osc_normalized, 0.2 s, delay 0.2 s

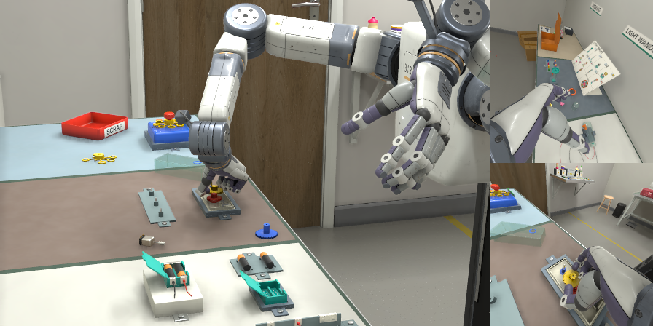R 467 -285 22, 22 -39 -89, -87 -50 0, 18, tips 17 22 107, 17 68 108, 6 43 67, -10 41 60, -22 41 54. L 446 473 350, 77 -12 -63, 2 -98 21, 96, tips 15 12 123, 21 -106 124, 4 -106 125, -13 -107 122, -28 -104 102. Base. Camera 853 1369 652, -25 -92 -31, -96 26 1

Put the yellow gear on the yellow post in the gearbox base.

[0.000, 0.000, -0.002, 0.000, 0.000, 0.000, 0.69, 0.000, 0.000, 0.000, 0.000, 0.000, 0.000, 0.000, 0.000, 0.000, 0.000, 0.000, 0.000, 0.000, 0.000, 0.000, 0.000, 0.000, 0.000, 0.000, 0.000, 0.000, -1.00, 0.000, 0.000, 0.000, 0.000, 0.000, 0.000, 0.000, 0.000, 0.000, 0.000, 0.000, 0.000, 0.000, 0.000, 0.000, 0.000, 0.000, 0.000]
